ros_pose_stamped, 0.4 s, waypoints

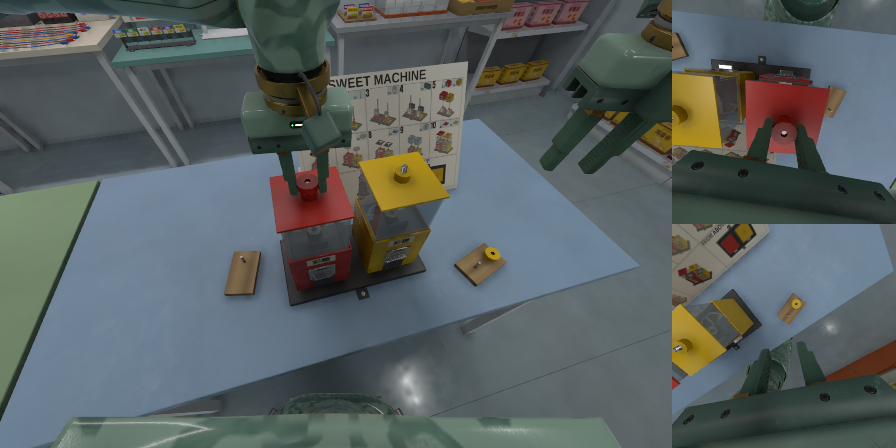R 416 -290 303, 1 0 -100, -13 -99 0, 36. L 426 40 252, 0 0 -100, -12 99 0, 31. Base. Head 0 54. Camera 175 0 499, 59 0 -81, 0 -100 0
right_pose: {position: {x: 0.4156, y: -0.2898, z: 0.3026}, orientation: {x: 0.998, y: -0.064, z: 0.005, w: 0.001}}
right_gripper: {position: 0.0363}
left_pose: {position: {x: 0.4265, y: 0.0405, z: 0.2515}, orientation: {x: -0.061, y: 0.998, z: -0.001, w: 0.001}}
left_gripper: {position: 0.0305}
base: {forward: 0.0000, left: 0.0000, turn_left: 0.000}
head: {pan: 0.001, tilt: 0.941}

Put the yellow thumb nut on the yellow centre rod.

right_pose: {position: {x: 0.4186, y: -0.2971, z: 0.2747}, orientation: {x: 0.999, y: 0.052, z: 0.004, w: 0.001}}
right_gripper: {position: 0.0393}
left_pose: {position: {x: 0.4263, y: 0.0514, z: 0.2783}, orientation: {x: -0.080, y: 0.997, z: -0.001, w: 0.000}}
left_gripper: {position: 0.0455}
base: {forward: 0.0000, left: -0.0001, turn_left: 0.000}
